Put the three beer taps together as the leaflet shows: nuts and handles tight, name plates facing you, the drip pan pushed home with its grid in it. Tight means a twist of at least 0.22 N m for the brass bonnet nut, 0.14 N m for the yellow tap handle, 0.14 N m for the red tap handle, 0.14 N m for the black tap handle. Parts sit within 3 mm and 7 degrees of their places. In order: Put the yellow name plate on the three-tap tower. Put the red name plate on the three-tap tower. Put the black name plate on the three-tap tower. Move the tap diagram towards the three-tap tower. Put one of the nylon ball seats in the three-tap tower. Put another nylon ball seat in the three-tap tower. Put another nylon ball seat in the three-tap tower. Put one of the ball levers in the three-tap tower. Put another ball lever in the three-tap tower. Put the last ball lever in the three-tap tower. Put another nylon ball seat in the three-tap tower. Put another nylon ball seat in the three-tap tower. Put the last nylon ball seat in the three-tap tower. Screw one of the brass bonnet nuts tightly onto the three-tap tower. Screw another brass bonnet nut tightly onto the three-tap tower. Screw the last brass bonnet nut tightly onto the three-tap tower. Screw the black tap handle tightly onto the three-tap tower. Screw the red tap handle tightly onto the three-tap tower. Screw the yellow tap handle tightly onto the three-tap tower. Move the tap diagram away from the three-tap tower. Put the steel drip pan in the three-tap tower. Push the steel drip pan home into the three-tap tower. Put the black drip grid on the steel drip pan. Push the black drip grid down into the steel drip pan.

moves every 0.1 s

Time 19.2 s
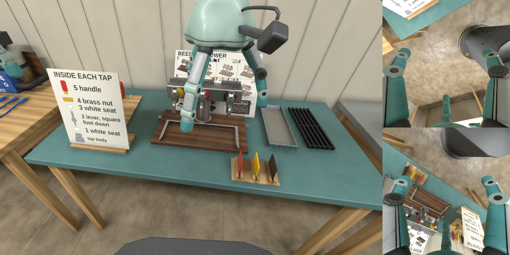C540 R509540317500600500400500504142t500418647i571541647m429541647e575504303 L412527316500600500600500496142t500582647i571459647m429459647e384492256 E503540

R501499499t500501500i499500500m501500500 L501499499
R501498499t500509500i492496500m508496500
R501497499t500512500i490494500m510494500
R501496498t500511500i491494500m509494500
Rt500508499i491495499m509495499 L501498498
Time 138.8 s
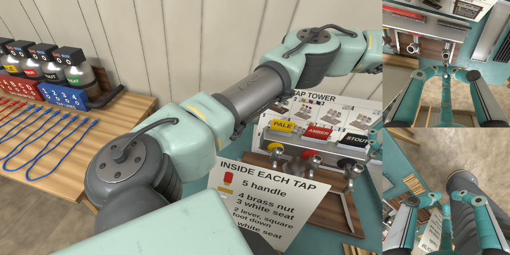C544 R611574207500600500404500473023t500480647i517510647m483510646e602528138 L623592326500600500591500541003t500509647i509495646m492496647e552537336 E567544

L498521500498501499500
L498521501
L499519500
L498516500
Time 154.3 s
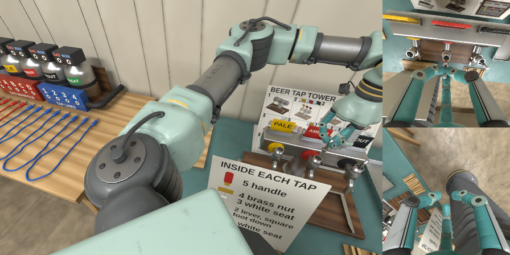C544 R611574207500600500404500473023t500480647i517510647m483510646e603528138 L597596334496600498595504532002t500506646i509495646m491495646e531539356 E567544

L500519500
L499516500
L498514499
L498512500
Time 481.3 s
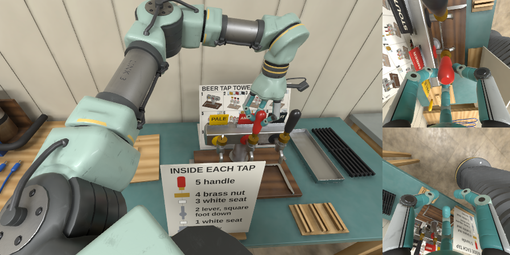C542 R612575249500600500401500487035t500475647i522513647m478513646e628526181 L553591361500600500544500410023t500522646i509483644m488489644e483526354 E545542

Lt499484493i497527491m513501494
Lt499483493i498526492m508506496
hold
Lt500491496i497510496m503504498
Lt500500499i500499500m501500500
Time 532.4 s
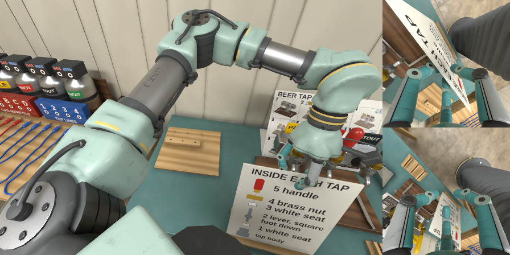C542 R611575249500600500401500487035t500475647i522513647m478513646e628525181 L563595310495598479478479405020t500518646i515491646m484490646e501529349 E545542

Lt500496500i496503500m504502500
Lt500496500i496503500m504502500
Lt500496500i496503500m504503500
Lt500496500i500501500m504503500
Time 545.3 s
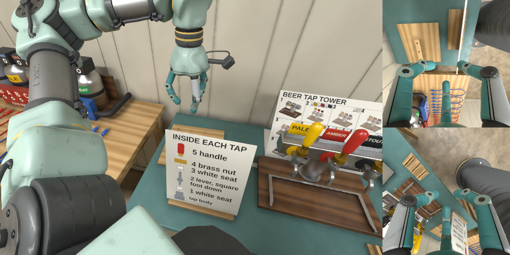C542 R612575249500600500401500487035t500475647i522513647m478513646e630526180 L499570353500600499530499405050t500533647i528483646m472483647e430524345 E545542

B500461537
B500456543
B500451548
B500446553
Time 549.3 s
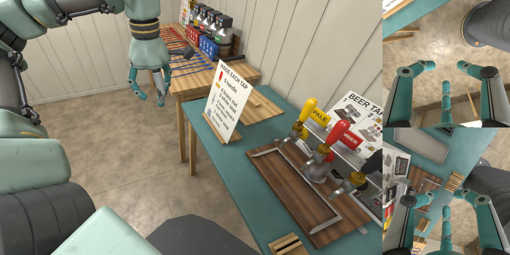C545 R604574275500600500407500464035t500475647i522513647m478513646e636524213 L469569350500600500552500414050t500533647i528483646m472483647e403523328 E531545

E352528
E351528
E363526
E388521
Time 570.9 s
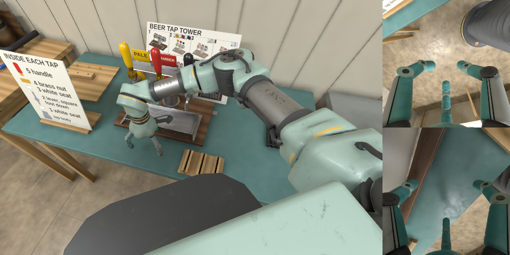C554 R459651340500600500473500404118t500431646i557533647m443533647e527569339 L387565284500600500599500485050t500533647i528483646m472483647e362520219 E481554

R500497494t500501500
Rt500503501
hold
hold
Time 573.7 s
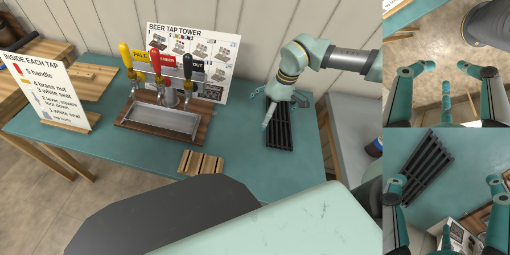C554 R572629361500600499400500494142t500412643i576544643m424544643e620553312 L387566284500600500599500485050t500533647i528483646m472483647e362520220 E481554

R558505541501522500500
R552509544501521500500
R542512545501517499500
R531515541501512499500e478507524
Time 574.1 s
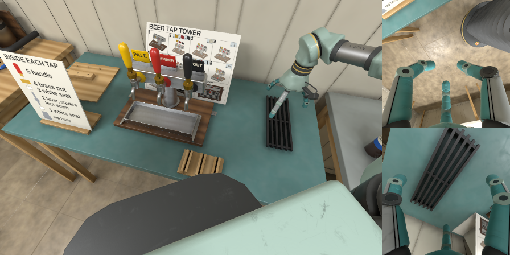C554 R590632377499600499402500519142t500412643i576544643m424544643e618555314 L387566284500600500599500485050t500533647i528483646m472483647e361520219 E481554

R519518529e480507520
R510519517
R504513506
R501508501
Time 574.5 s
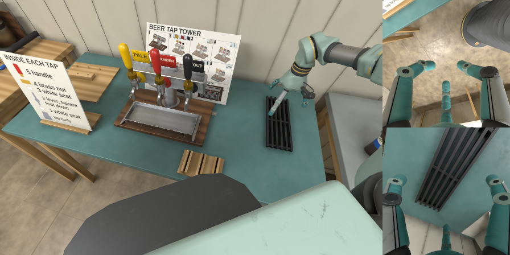C554 R594639383500600500403500522142t500412643i576544643m424544643e613557318 L387566284500600500599500485050t500533647i528483646m472483647e361520219 E481554

hold
R500499499500500500500
hold
hold
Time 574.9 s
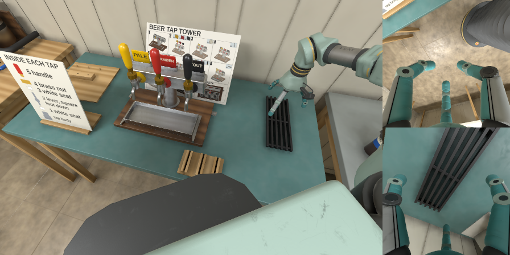C554 R594639383500600500403500522142t500412643i576544643m424544643e613558319 L387566284500600500599500485050t500533647i528483646m472483647e361520219 E481554

hold
R498509498
R496520497
R495531497
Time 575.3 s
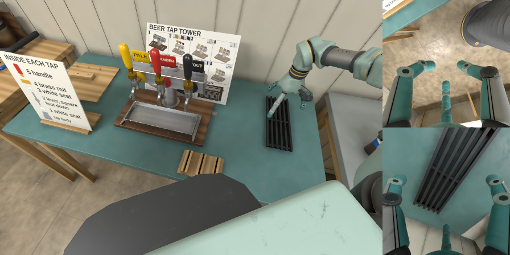C554 R593643383500600500403500523142t500412643i576544643m424544643e613559319 L387566284500600500599500485050t500533647i528483646m472483647e361520219 E481554

R495534498
R496533498
R498531498
R499528498
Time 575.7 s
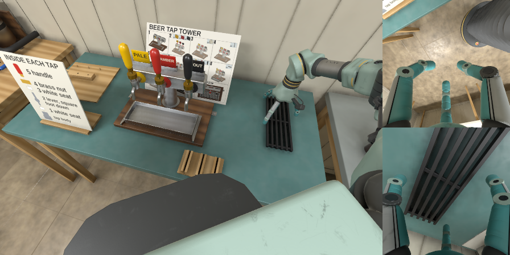C554 R592654382500600500403500522142t500412643i576544643m424544643e610564320 L387566284500600500599500485050t500533647i528483646m472483647e361520219 E481554

R500524499
R500516499
hold
hold
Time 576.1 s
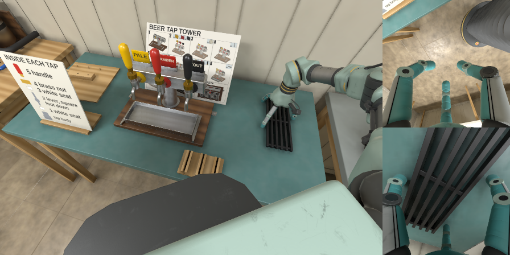C554 R592659382500600500403500522142t500412643i576544643m424544643e608568321 L387566284500600500599500485050t500533647i528483646m472483647e361520219 E481554

Rt500506503i497498502m502498502
Rt500507503i496497502m503498502
Ri496497503m503498503
Rt500502501i497498502m504498502
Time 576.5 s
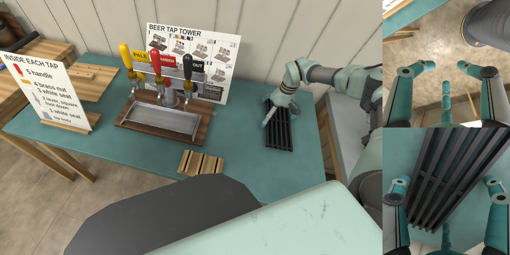C554 R592659382500600500403500522142t500418646i573542645m426543645e608568321 L387566284500600500599500485050t500533647i528483646m472483647e361520219 E481554

Ri497499502m504497502
Rt500501500i496498501m506497501
Rt500503500i496498500m503498500
Rt500504500i496497500m505498500
Rt500498500i496498500m504498500
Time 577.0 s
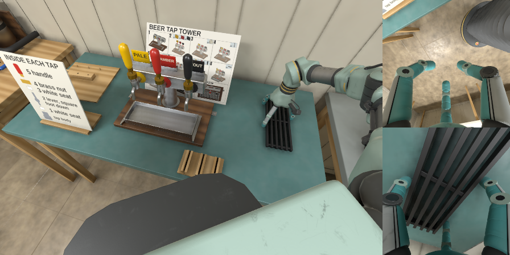C554 R592659382500600500403500522139t500421646i567538647m433539647e608568321 L387566284500600500599500485050t500533647i528483646m472483647e361520219 E481554

Rt500497500i496498500m505497500
Ri496498500m504497500
Ri496498500m504497500
Ri496498500m504497500
Ri496498500m504497500
Ri497498500m505497500
Ri497498500m501500500
Ri497497500m499500500
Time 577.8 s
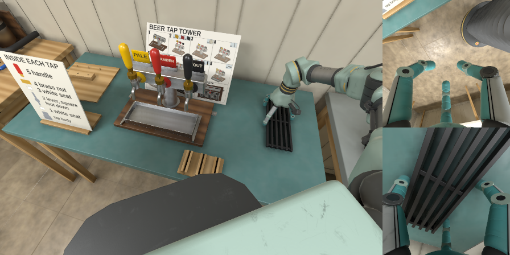C554 R592659382500600500403500522129t500417646i559535647m442534646e608568321 L387566284500600500599500485050t500533647i528483646m472483647e361520219 E481554

Ri496497500
Rm499500500
Ri496497500
Ri496497500
Ri496497500
Ri496497500
Ri496496500
Ri496496500
Ri495496500
hold
Ri495496500
hold
Ri495496501
Ri495495501
hold
Ri496496500
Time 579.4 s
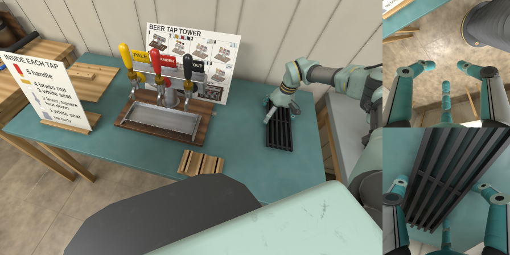C554 R592659382500600500403500522126t500415645i551531646m441534646e608568321 L387566284500600500599500485050t500533647i528483646m472483647e361520219 E481554

Ri500498500
Rt500512503i492493500m509495501
Rt500520505i483488500m519489502
Rt500525505i475484498m525486500
Ri476483498m519487500
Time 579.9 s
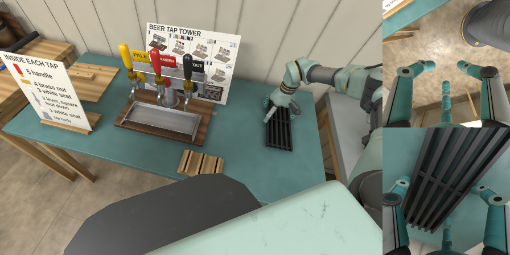C554 R592659382500600500403500522112t500419646i544532647m453531648e608568321 L387566284500600500599500485050t500533647i528483646m472483647e361520219 E481554

Ri482482498m513487500
Ri487481498m509487500
Ri488480498m508486500
hold
Ri489479497
Ri489479497m507485499
hold
Ri490479498m506486500
hold
R500499499t500525506i491479498m505486500
hold
Ri492478498m504486500
hold
Ri493478498
Rm503486499
R500499498
R499495496
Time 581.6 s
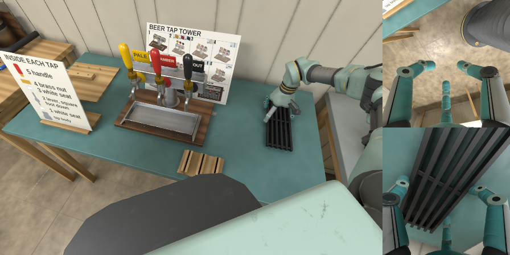C554 R592659383500600500403500523111t500417645i543530647m453529648e608568321 L387566284500600500599500485050t500533647i528483646m472483647e362520219 E481554

R498489492500499500500m502485499
R492481481500494500500
R484475467500487500500
R475471454500480500500
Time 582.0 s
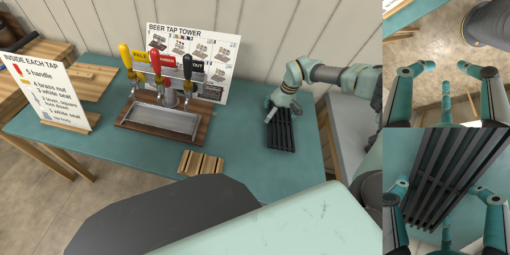C554 R590655378500600500402500518111t500416645i543529647m453528648e612564318 L387566284500600500599500485050t500533647i528483646m472483647e361520219 E481554

R466470447500475500500
R459471444500473500500
R453473446499472500500t501527506i494479498m502486499
R449474448499471500500
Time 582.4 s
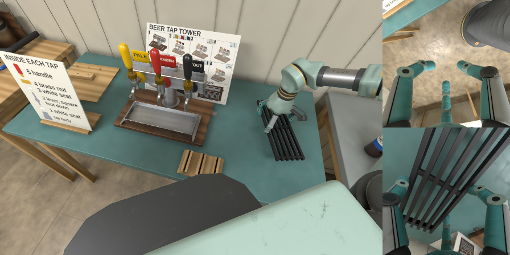C554 R578647362500600501401500490111t500416645i543529647m452528648e620559312 L387566284500600500599500485050t500533647i528483646m472483647e361520219 E481554

R446476451499471500500e498492504
R444477453499471500500e491492512
R441479455499471500500
R439480458499471500500
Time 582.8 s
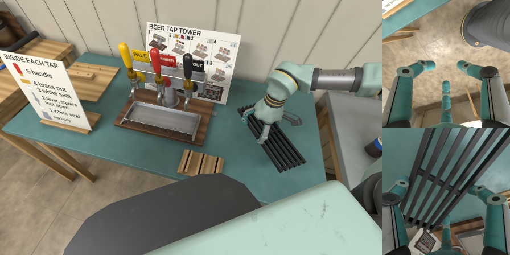C554 R561639347500600500409500459111t500416645i543529647m452528648e618556313 L387566284500600500599500485050t500533647i528483646m472483647e361520219 E481554

R438482460500471500500
R436485462500471500500
R435487464500471500500
R433489467499471500500t501528506
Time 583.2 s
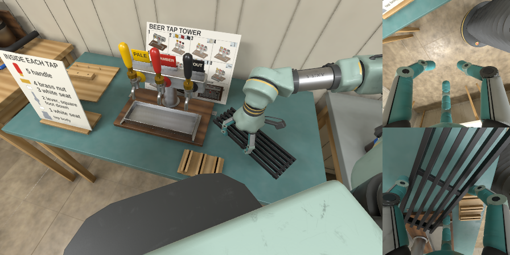C554 R541635335500600500426501433111t500416645i543529647m452528648e608556324 L387565284500600500599500485050t500533647i528483646m472483647e362520220 E481554

R431492470499471500500e436502543
R430496473499471500500e428502541
R429500477500471500500e421503537
R430506483500473500500e421504531
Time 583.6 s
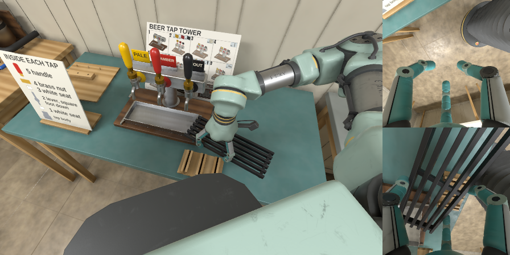C554 R519633326500600500451500413111t500416645i543529647m452528648e587558336 L387566284500600500599500485050t500533647i528483646m472483647e362520219 E481554

R433512489500476501500
R445516495500482501500
R462519498500489501500
R480516500t501529506i493479497m501486499
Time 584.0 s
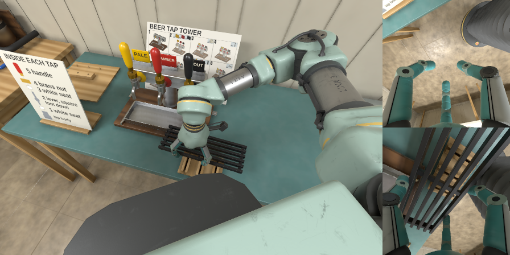C554 R501638323500600500472500404111t500416645i543529647m452528648e566560342 L387566284500600500599500485050t500533647i528483646m472483647e362520219 E481554

R492510500500498500500
hold
hold
hold
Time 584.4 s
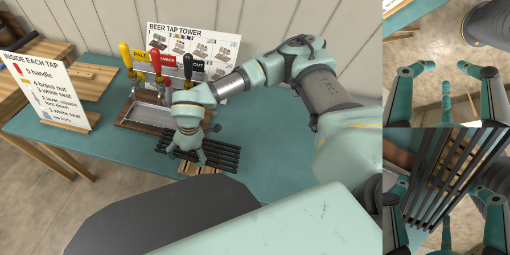C554 R498641324500600499474500404111t500416645i543529647m452528648e563563342 L387566284500600500599500485050t500533647i528483646m472483647e362520219 E481554

hold
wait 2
R502498500
hold
R502498500501500500500
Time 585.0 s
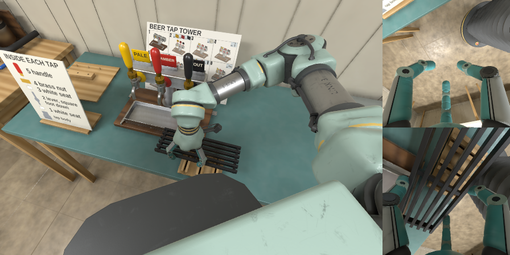C554 R498641324500600499474500404111t500416645i543529647m452528648e563563342 L387566284500600500599500485050t500533647i528483646m472483647e362520219 E481554

hold
hold
hold
R489499504
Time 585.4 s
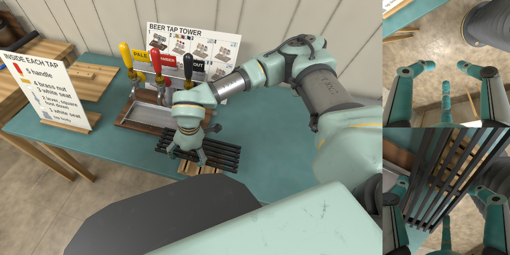C554 R498641324500600500474500404111t500416645i543529647m452528648e563562342 L387566284500600500599500485050t500533647i528483646m472483647e362520219 E481554

R476500510
R459501516
R448501521500499500500
R440501523
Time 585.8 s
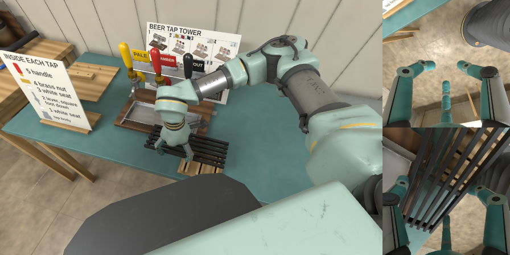C554 R488642328500600500474500403111t500416645i543529647m452528648e554563343 L387566284500600500599500485050t500533647i528483646m472483647e362520219 E481554

R438501525500499500500
R438501526
R441501528
R449501530
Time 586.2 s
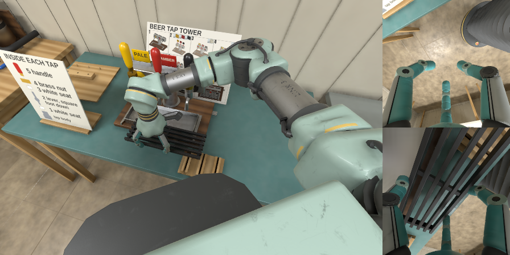C554 R466643337501600499475500403111t500416645i543529647m452528648e536564342 L387566284500600500599500485050t500533647i528483646m472483647e362520219 E481554

R460502532
R474503535
R486504538
R495504536
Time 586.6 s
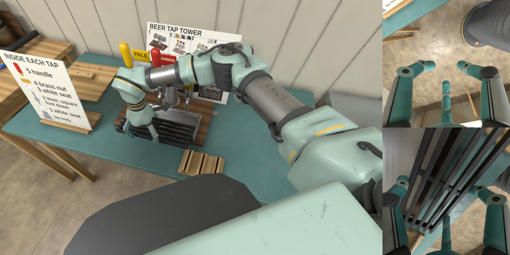C554 R458644349501600499475500403111t500416645i543529647m452528648e525565339 L387566284500600500599500485050t500533647i528483646m472483647e363520219 E481554

R501504532501499500500
R503504523
R504505515
R503504507
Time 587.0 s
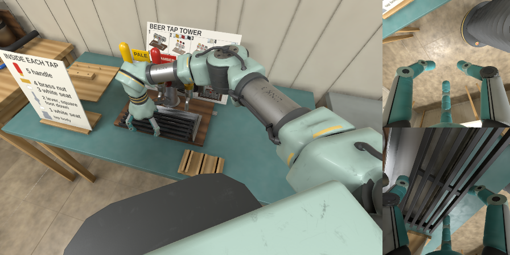C554 R458646356501600500476500403111t500416645i543529647m452528648e523566338 L387566284500600500599500485050t500533647i528483646m472483647e362520219 E481554

R503502503
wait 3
Rt501522506i492488499m504494500
Rt500507503i498495500m501497500
Rt500499500i501500500m499500500
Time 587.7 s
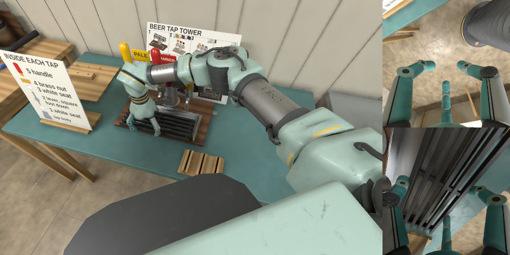C554 R458647357501600500476500403112t500416645i542531647m452529648e523567338 L387566284500600500599500485050t500533647i528483646m472483647e362520219 E481554

Rt500498499i503500500m498500500
Rt500497499i504501500m496501500
R501499499t500497499i505501500m495502500
Rt500496500i521508500m483508500
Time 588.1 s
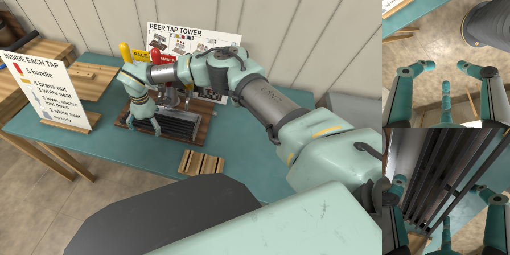C554 R458647357501600500475500403121t500412643i547532647m448531648e523567338 L387566284500600500599500485050t500533647i528483646m472483647e362520219 E481554

R501499499500500501500t500493497i527512498m478512498
Rt500497498i523510498
Rt500502500
Rt500507503i504501499
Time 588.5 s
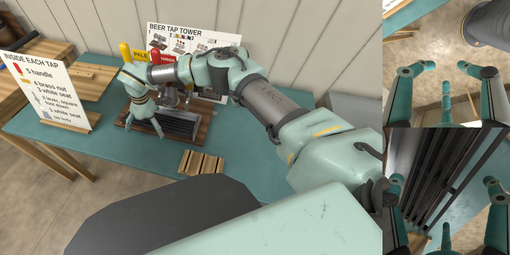C554 R458647357500600500476500403142t500408642i572543645m428541646e523567338 L387566284500600500599500485050t500533647i528483646m472483647e362520219 E481554

Rt500507503
hold
hold
R501497499t500501501
R501488499
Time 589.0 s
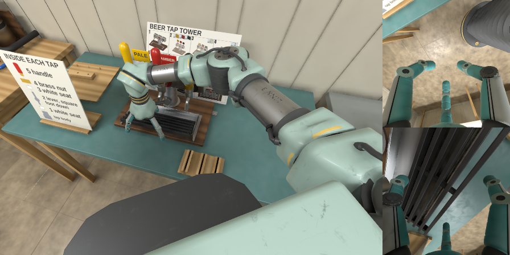C554 R458647357500600500476500403142t500415645i573542645m428542646e523567338 L387566284500600500599500485050t500533647i528483646m472483647e362520219 E481554

R501478498t500504502i497498502m504498501
R501473492t500513502i491494502m511494501
R501475482t500513501i491494501
R499483464500501500500t500511500i490494500m510494500
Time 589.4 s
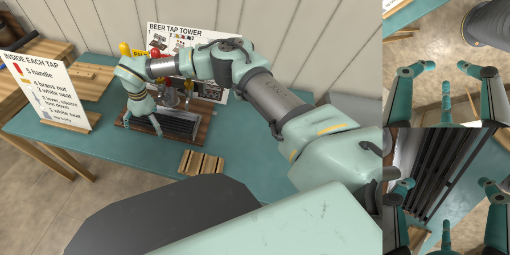C554 R458640354500600500475500403129t500428647i564537647m438536647e524563339 L387566284500600500599500485050t500533647i528483646m472483647e362520219 E481554

R498491448t500507499i492496499m503498499
R497496436t500505500i496498500m503498500
R497499435500501500500t500499500
R498506447t500501501i491495501m511494501
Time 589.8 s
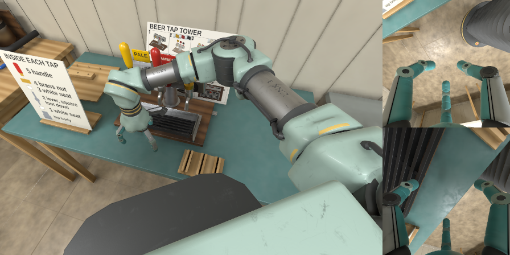C554 R456639336500600501474501403120t500432647i559534647m441534647e525562340 L387566284500600500599500485050t500533647i528483646m472483647e362520219 E481554

R500513463t500501500i499499500m501499500
R503518485t500506501i491495501m508496501
R505518503t500501499i503502499m496502499
R507513517
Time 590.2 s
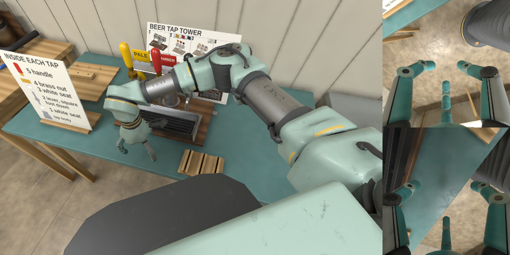C554 R457644331500600500474500403110t500435647i554531647m446531647e524566339 L387566284500600500599500485050t500533647i528483646m472483647e362520220 E481554

R508508523t500498499
R508504524
R508502522
R507502519i501500500
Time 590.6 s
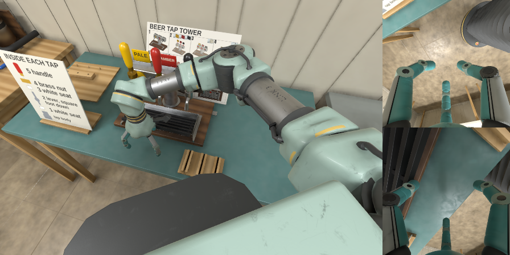C554 R459646337500600500474500403116t500434646i557533646m443533646e526567339 L387566284500600500599500485050t500533647i528483646m472483647e362520219 E481554

R506502517
R506502515
R505502513
R504501509
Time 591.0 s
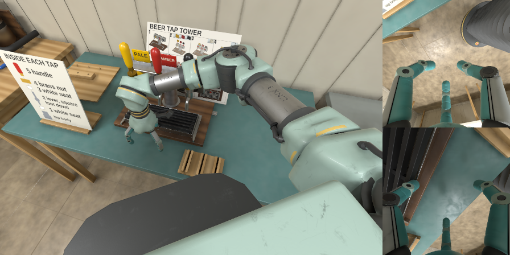C554 R460647343500600500474500403116t500434646i558533646m443533646e528567339 L387566284500600500599500485050t500533647i528483646m472483647e362520219 E481554

R502499504
R500496496
R498492489
R497490485
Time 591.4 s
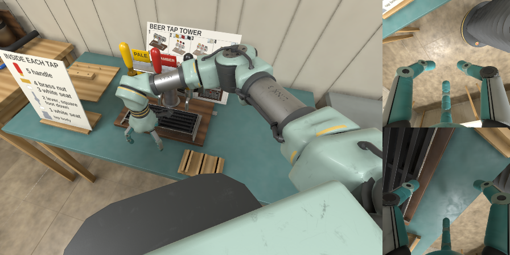C554 R460646342500600500474500403116t500434646i558533646m443533646e528567339 L387566284500600500599500485050t500533647i528483646m472483647e362520219 E481554

R497489484
R498492488
hold
hold
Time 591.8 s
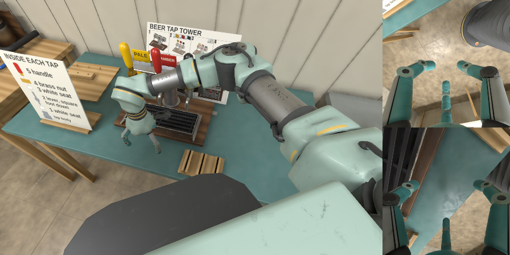C554 R459644339500600500474500403116t500434646i558533646m443533646e527565340 L387566284500600500599500485050t500533647i528483646m472483647e362520219 E481554

hold
R502498499
hold
R503491496t500492500i507504500m493504500
R507480489t500487501i514508500m486508500
R511464481t500479496i518511496m481511496
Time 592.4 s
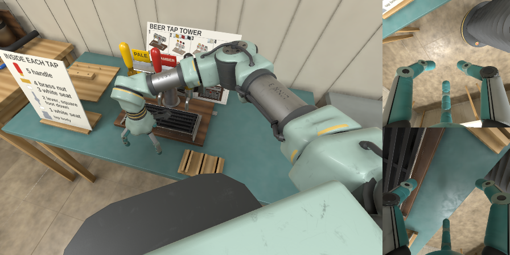C554 R459643338500600500474500403124t500430647i561535647m440535647e528564340 L387566284500600500599500485050t500533647i528483646m472483647e362520219 E481554

R515450474t500485496
R518440470
R519435467
R520434467
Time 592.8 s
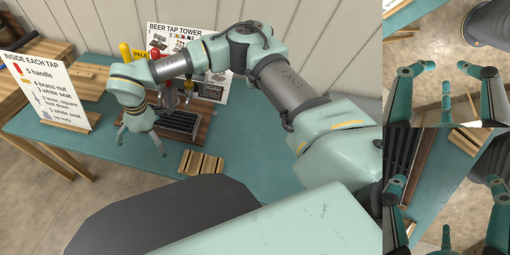C554 R463628331500600501474500403142t500412643i576544643m423544643e532554342 L387566284500600500599500485050t500533647i528483646m472483647e362520219 E481554

R520434466
R519440469
R516449474
R512464481
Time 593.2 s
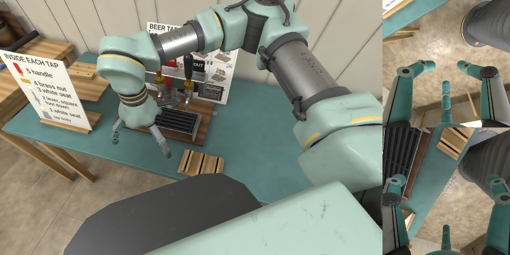C554 R470607320500600501474501403142t500411643i576545643m423544643e536541343 L387566284500600500599500485050t500533647i528483646m472483647e362520219 E481554

R507479489
hold
hold
hold
